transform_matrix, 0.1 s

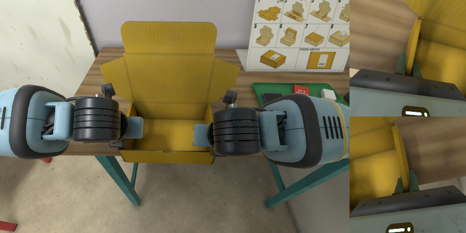R 466 -99 847, 50 -1 -86, -2 -100 0, 9. L 488 129 848, 50 -1 -86, -2 -100 1, 12. Base. Head 0 50. Camera 207 1 1250, 64 0 -77, 0 -100 0
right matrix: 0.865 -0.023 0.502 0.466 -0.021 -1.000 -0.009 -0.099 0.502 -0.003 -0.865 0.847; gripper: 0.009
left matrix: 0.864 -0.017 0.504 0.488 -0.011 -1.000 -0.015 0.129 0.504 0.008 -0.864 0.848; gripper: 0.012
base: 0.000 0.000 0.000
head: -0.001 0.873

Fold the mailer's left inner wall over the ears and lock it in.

right matrix: 0.865 -0.021 0.501 0.466 -0.018 -1.000 -0.009 -0.103 0.501 -0.001 -0.865 0.841; gripper: 0.007
left matrix: 0.864 -0.016 0.504 0.489 -0.015 -1.000 -0.008 0.129 0.504 -0.001 -0.864 0.844; gripper: 0.009
head: -0.002 0.873
